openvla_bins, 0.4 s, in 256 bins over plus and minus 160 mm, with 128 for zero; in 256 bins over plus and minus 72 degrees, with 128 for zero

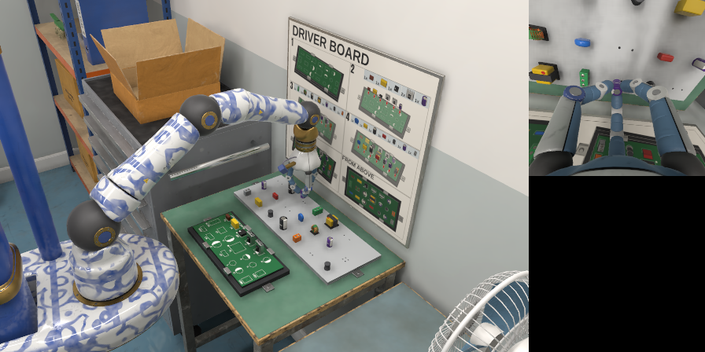R 117 42 1441, 1 83 56, -22 -55 81, 12, tips 0 -14 146, 12 7 146, -12 7 146. Base. Camera 879, -1 -84 -55

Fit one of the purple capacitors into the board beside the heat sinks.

98 155 62 127 127 127 0 128 128 128 128 128 128 128 128 128 128 128 128
